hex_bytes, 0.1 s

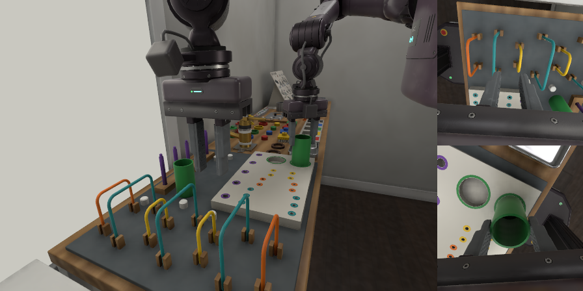R 238 222 637, 0 100 1, 100 0 7, 51. L -18 134 301, 0 100 0, -90 0 44, 26. Base. Camera 327, -2 33 94, 100 5 0

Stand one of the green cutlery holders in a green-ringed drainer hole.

8007FF8337F67FE7FF93D800800800800800800C49800800800
